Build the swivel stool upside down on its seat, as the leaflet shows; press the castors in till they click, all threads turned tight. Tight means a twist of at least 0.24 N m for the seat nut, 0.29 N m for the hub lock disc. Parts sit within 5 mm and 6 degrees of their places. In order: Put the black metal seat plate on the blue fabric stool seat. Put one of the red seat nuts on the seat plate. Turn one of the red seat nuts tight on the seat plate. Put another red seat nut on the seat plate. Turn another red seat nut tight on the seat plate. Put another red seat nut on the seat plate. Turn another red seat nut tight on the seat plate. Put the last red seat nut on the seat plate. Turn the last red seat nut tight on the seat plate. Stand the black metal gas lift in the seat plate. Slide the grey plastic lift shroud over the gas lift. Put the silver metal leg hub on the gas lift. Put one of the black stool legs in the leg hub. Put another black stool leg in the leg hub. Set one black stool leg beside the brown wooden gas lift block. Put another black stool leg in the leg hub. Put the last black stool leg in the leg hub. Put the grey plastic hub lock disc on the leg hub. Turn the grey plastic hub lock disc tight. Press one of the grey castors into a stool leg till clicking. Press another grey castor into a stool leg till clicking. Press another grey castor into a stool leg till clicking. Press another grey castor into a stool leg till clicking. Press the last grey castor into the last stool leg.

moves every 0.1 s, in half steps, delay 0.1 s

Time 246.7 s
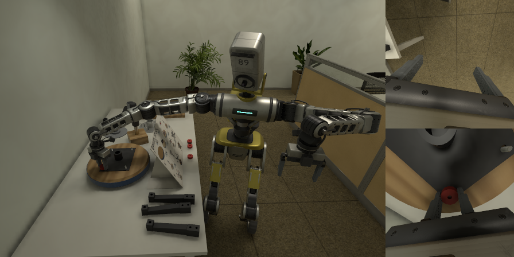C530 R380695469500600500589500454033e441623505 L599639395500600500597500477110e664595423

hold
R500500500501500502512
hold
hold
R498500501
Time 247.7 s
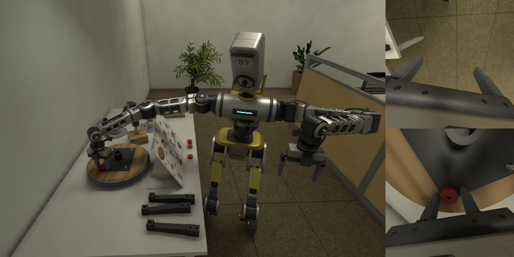C530 R381695469499600500600501492045e441623505 L599639395500600500597500477110e664595423

R498500501500396500500
R498500501502396499500
R500500500502396499500
R501500497500396500500
R500500500500398500500
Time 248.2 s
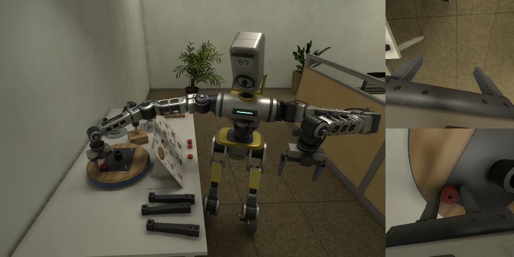C530 R380695469500600500561500579045e441623505 L599639395500600500597500477110e664595423

R500500500500398500500
R500500500499396498500
R500500500500396500500
R500500500500396500500
R500500500502396499500
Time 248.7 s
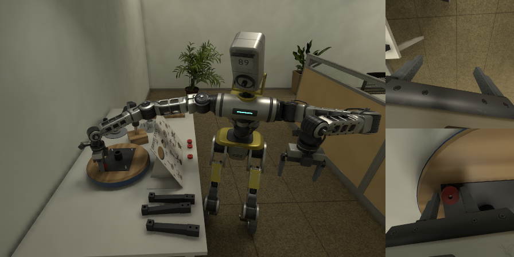C530 R381695469500600500469500595045e441624505 L599639395500600500597500477110e664595423

R500500500502398499500
R500500500500398500500
R500500500500396500500
R500500500500396500500
R500500500499396498500
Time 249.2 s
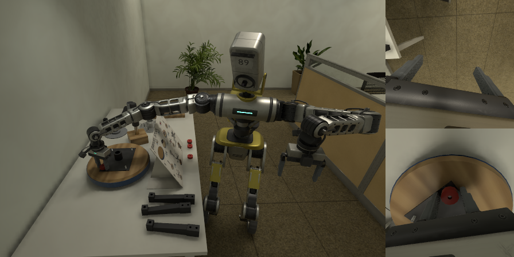C530 R380694469500600500404500527045e441624505 L599639395500600500597500477110e664595423

R500500500500396500500
R502500499500396500500
R500500500502398499500
R498500501502398499500
R500500500500396500500
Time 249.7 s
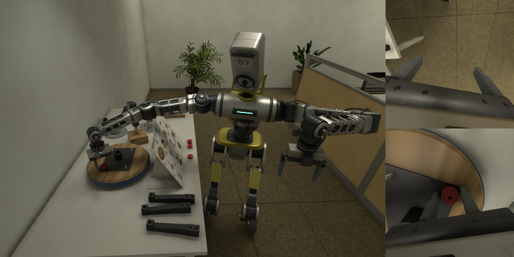C530 R380695469500600501424501435045e441624505 L599639395500600500597500477110e664595423

R500500500500396500500
R500500500500396500500
R500500500501396497500
R500500500502404499500
R502500499500440500500
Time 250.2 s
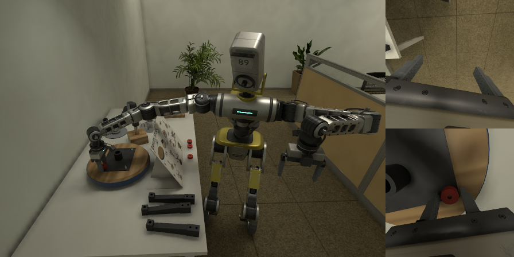C530 R380694469500600501511501401045e441625505 L599639395500600500597500477110e664595423

hold
hold
hold
R500500500500500500495
hold
R500500500500500500495
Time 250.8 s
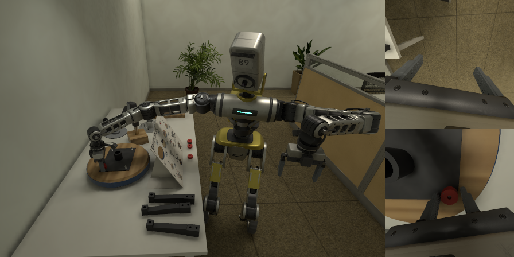C530 R381694469500600501529501404040e441624505 L599639395500600500597500477110e664595423

hold
R500500500500500500495
hold
R499500498500500500495
hold
R499500498500524500500
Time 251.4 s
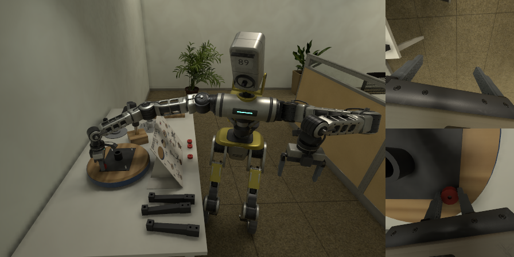C530 R381694470500600501529501404033e441624505 L599639395500600500597500477110e664595423

R499500498500564500500
R499500498500594500500
R499500498498604501500e500492500
R500500500498604501500
R500500500500604500500
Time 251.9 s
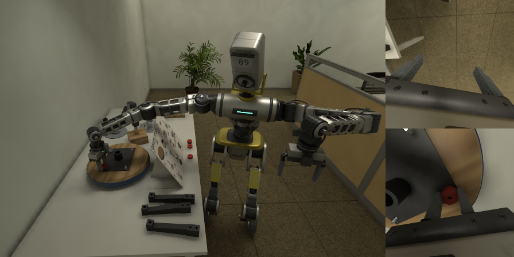C530 R381694469500600501469501405033e441624505 L599639395500600500597500477110e664595423

R499500498500602500500
R500500500499602503500
R500500500499604503500
R500500500500604500500
R500500500500602500500
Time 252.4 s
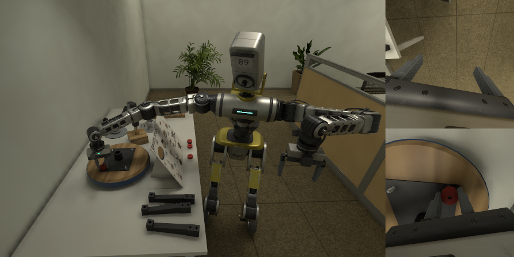C530 R380695469500600501404500473033e441624505 L599639395500600500597500477110e664595423

R500500500501602502500
R500500500501604502500
R500500500501604502500
R500500500501602502500
R502500499501602502500
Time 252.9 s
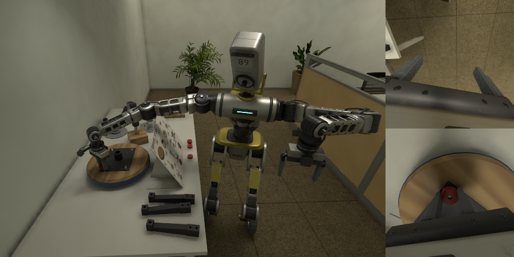C530 R380695469501600500424500565033e441624504 L599639395500600500597500477110e664595423

R502500499501604502500
R502500499501604502500
R502500499501602502500
R502500499500602500500
R502500499500602500500
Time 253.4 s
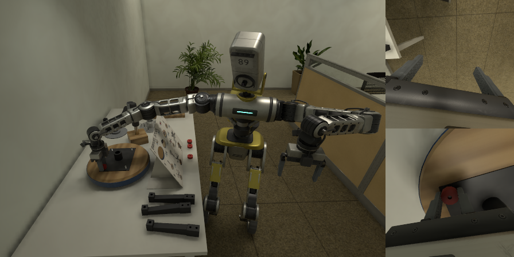C530 R380695470500600500511500599033e441624505 L599639395500600500597500477110e664595423

R502500499500602500500
R502500499500604500500
R501500497500604500500
R501500497500602500500
R501500497501602502500
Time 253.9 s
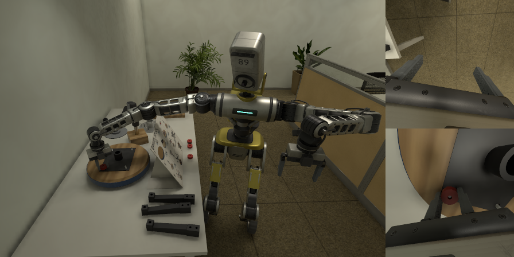C530 R380695470500600500588500547033e441624505 L599639395500600500597500477110e664595423

R501500497500582500500
R501500497498542501500
hold
R500500500
hold
